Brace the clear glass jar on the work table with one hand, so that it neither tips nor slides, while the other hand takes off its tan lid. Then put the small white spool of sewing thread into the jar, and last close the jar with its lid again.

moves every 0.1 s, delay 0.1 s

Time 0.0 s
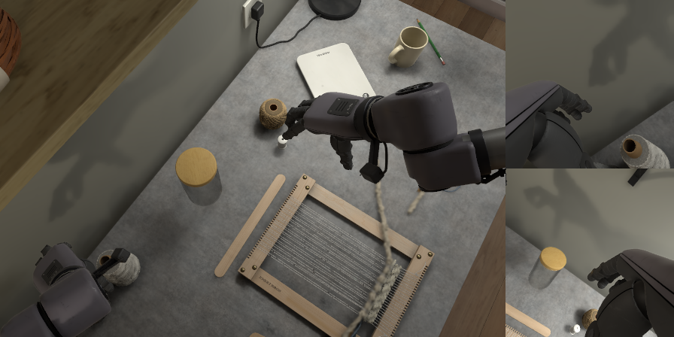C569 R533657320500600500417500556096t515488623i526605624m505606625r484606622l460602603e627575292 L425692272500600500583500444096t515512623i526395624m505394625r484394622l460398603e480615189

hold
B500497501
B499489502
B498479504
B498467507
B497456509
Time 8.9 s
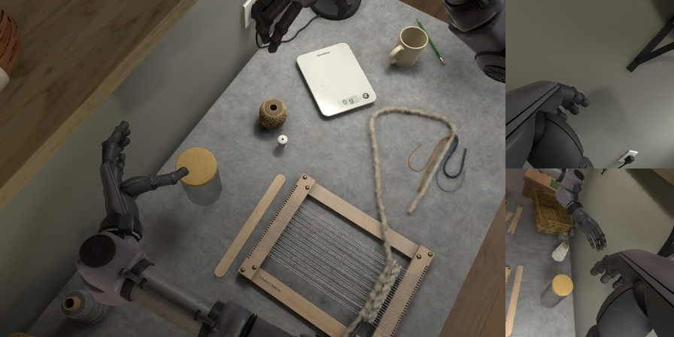C569 R527628359500600500410500457096t515480618i527614619m505614621r483615617l459610598e608627348 L462657318558526578580500440096t515520618i527386619m505385621r483385617l459390598e524623231

R500514499e498515500 L500514500e500515500
R500518500e499518500 L500518500e500519500
R500522500e499521500 L500522500e500521500
R500526500e500523498 L500526500e498521500
R500527500e501524497 L500527500e498520501
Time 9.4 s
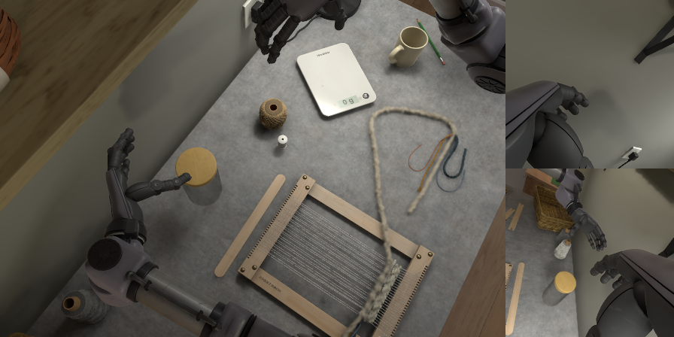C569 R527636359500600500410500457096t515480618i527614619m505614621r483615617l459610598e608635348 L462665318558526578580500440096t515520618i527386619m505385621r483385617l459390598e523631231

R500525500e500522499 L500524500e499521500
R500522500e499521500 L500521500e500522500
R500521500e499521501 L500521500e500522500
R500522500e499522500 L500522500e500522500
R500522500e500522500 L500523500e499522500
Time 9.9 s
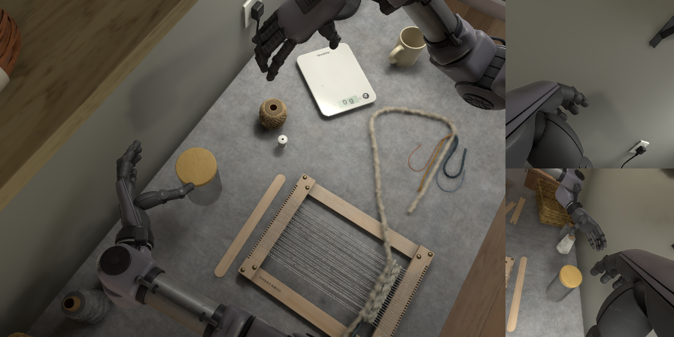C569 R526649359500600500410500457096t515480618i527614619m505614621r483615617l459610598e608647347 L462677318558526578580500440096t515520618i527386619m505385621r483385617l459390598e523642231

R500521500e499521500 L500521500e500522500
R500522500e500521500 L500521500e500521500
R501522500e500521500 L500521500e500521500
R501521500e500521500 L500521500e500521500
R500519500e499521501 L500520500e500521500
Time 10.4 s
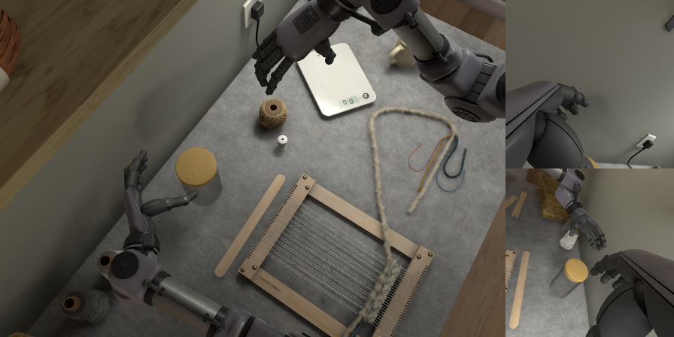C569 R526660359500600500410500457096t515480618i527614619m505614621r483615617l459610598e608658347 L462689318558526578580500440096t515520618i527386619m505385621r483385617l459390598e523653231

R500520500e498521501 L500520500e500522500
R500521500e499522500 L500521500e500522500
R500522500e499522500 L500522500e500522500
R500523500e499522500 L500523500e499522500
R500522500e499522500 L500522500e500522500
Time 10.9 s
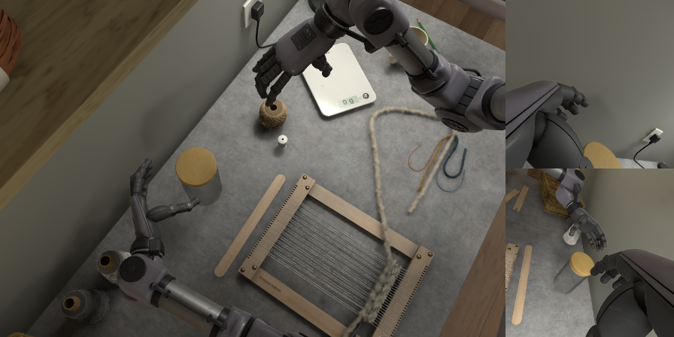C569 R527671359500600500410500457096t515480618i527614619m505614621r483615617l459610598e608669347 L462699318558526578580500440096t515520618i527386619m505385621r483385617l459390598e523664231

R500522500e499522500 L500522500e500522500
R500520500e499521501 L500520500e500522500
R500522500e499522500 L500522500e500521500
R500521500e499521500 L500521500e500522500
R500522500e499522500 L500522500e500522500
